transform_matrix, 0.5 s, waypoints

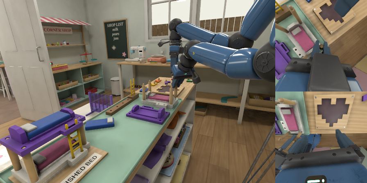R 539 -271 171, 1 1 -100, 24 -97 0, 94. L 483 -150 105, 45 -40 -80, -67 -74 -1, 15. Camera 220 589 329, 53 -78 -32, -83 -55 -5
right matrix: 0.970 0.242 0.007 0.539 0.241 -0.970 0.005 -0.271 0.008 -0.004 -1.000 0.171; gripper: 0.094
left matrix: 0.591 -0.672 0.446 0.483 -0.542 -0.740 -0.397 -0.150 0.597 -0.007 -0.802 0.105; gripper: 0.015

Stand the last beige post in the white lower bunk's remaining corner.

right matrix: 0.970 0.242 0.008 0.539 0.242 -0.970 0.005 -0.271 0.009 -0.003 -1.000 0.171
left matrix: 0.591 -0.672 0.446 0.484 -0.542 -0.741 -0.397 -0.151 0.597 -0.007 -0.802 0.097; gripper: 0.007
